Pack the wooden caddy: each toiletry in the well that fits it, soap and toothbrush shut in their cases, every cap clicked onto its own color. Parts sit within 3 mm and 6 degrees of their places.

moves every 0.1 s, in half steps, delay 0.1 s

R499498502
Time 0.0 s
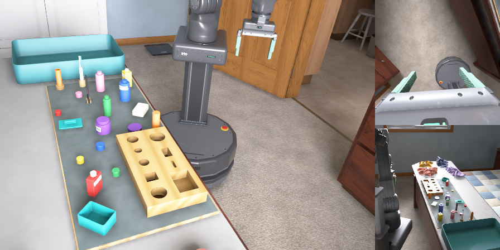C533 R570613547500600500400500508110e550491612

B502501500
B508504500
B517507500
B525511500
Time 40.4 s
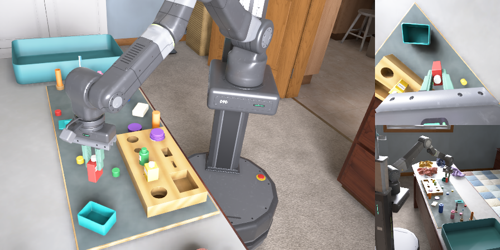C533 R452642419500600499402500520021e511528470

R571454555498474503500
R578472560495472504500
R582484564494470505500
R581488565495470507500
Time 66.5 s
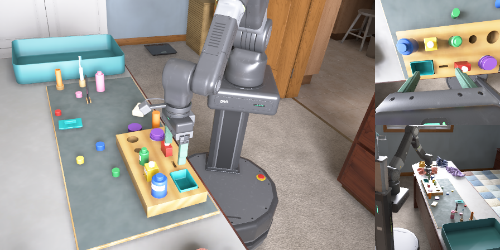C533 R499643439500600499462501592090e534508477

R446496589502502501500
R445496591502502501493
R445496591500504500487
R445498591
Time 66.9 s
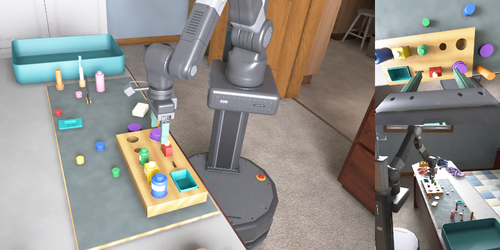C533 R487643458501600499464501593074e526505486

R445496591502502501493
R446496589502502501500
R446496589502504501493
R445498591
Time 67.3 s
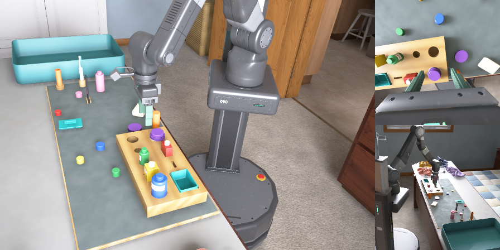C533 R474642478501600500465500594060e517503496

R445496591500502500493
R446496589499504502500
R446496589500504503497
R446498589502502501500
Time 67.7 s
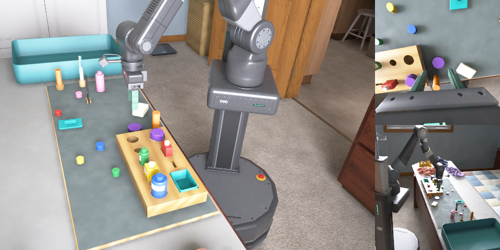C533 R462642498500600499468501595050e508503507

R446498589502502501500
R446496589502504501500
R446496589
R446496589500502500500
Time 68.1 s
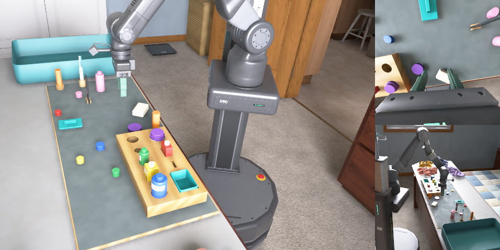C533 R449641517500600499469501595050e500505519

R446496589500502500500
R446498589502504501500
R445498588
R446496587502502501500
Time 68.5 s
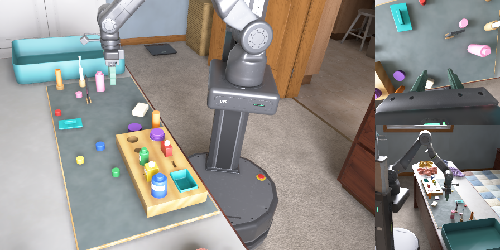C533 R437641537500600499471501596050e493509530

R447496588500502500500
R447498588500502500500
R450502580502502501500
R459504564502502501500
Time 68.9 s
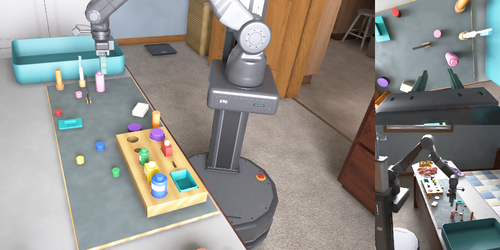C533 R425641556500600499473501596050e486514541

R473506545
R486508527
R494508513
R497506505
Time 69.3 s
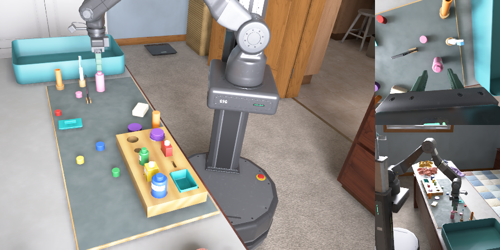C533 R421643563500600500473501596050e483518545

R499504502
hold
hold
hold
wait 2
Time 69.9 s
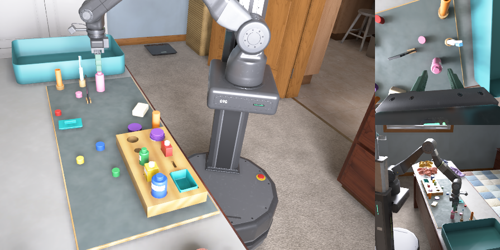C533 R420643563500600500473500596050e483518545

R502498497
hold
R502500497
R501500498
hold
